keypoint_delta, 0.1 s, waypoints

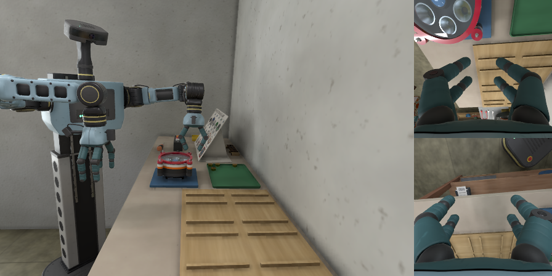R -307 260 634, 2 100 -1, -1 1 100, 87, tips 19 -52 131, 19 52 131, -19 52 131, -19 -52 131. L -43 242 877, 1 99 -17, 100 -1 2, 39, tips 18 28 130, 19 -27 131, -19 -27 131, -19 28 131. Base. Camera 422, 1 23 97, 100 -5 0

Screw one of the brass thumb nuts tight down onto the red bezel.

R501500499497501505498500496t500500500i500500500m500500500r500500500 L555539587499502567521502485t500499500i500501500m500501500r500500500 B500500500
